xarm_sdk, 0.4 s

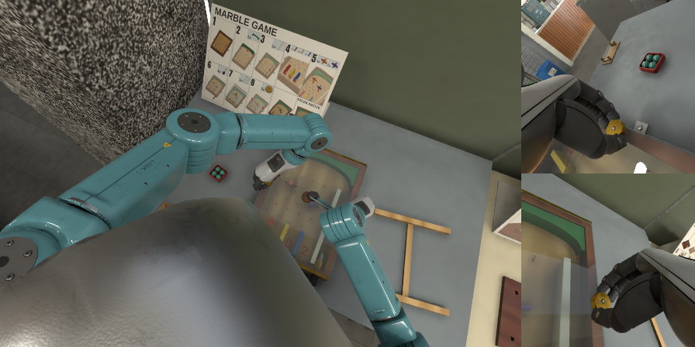R 416 -133 72, 0 1 -100, 81 -59 0, 18, tips 14 29 124, 24 63 125, 5 62 124. L 419 109 72, 0 0 -100, 82 -58 0, 19, tips 16 -28 124, 24 -62 125, 6 -62 124. Base. Camera 138 16 808, 37 15 -92, 41 -91 1
right.set_servo_cartesian([415.5, -133.1, 71.5, -179.7, -0.2, 54.0])
right.set_gripper_position(162)
right.move_thumb(14.2, 29.3, 124.0)
right.move_index(24.2, 63.1, 125.1)
right.move_middle(5.4, 62.2, 124.4)
left.set_servo_cartesian([419.0, 109.4, 72.1, -179.9, 0.1, 54.7])
left.set_gripper_position(166)
left.move_thumb(16.0, -28.2, 124.5)
left.move_index(24.2, -62.2, 125.2)
left.move_middle(6.2, -61.7, 124.5)
base.move(0.0, 0.0, 0.0)

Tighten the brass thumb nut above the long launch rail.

right.set_servo_cartesian([415.7, -131.5, 72.7, -180.1, 0.1, 53.8])
right.set_gripper_position(32)
right.move_thumb(18.1, 49.0, 117.8)
right.move_index(21.8, 54.1, 122.3)
right.move_middle(6.2, 55.0, 121.9)
left.set_servo_cartesian([418.9, 109.2, 72.1, -179.9, -0.1, 54.1])
left.set_gripper_position(33)
left.move_thumb(17.6, -48.9, 118.0)
left.move_index(22.6, -53.8, 122.4)
left.move_middle(5.9, -54.0, 121.0)
base.move(0.0, 0.1, 0.0)
